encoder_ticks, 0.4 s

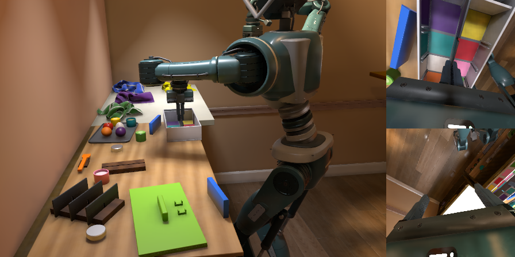R joints -1 121 30 124 -49 93 -136, 295 -293 1160, 0 0 -100, 0 100 0, 110. L joints 87 24 -96 96 -94 83 26, 452 59 909, 1 -1 -100, -72 -69 0, 3. Torso joints 398. Base. Camera -430 1154 1332, 57 -76 -32, -81 -59 -2
2036,3422,2386,3464,1489,3104,502,110,3032,2322,959,3139,976,2990,2342,3,398,0,0,2048

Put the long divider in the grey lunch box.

2035,3423,2386,3463,1489,3104,501,110,3020,2318,950,3132,965,2980,2340,0,398,0,0,2048
